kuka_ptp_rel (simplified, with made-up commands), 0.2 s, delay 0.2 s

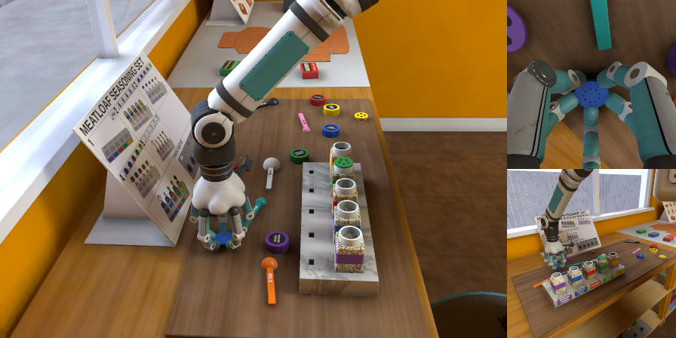R joints -5 91 42 0 46 -85, 731 63 22, 0 0 -100, 0 100 0, 31, tips 0 -23 145, 22 -8 145, 14 19 145, -14 19 145, -22 -8 145. Torso joints 887. Base. Camera 671 838 660, -1 -85 -53, -100 4 -4

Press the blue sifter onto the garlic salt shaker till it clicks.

PTP_REL {A1 -0.52, A2 -7.27, A3 11.73, A4 -0.01, A5 -4.47, A6 0.52}
GRIP(15.9)
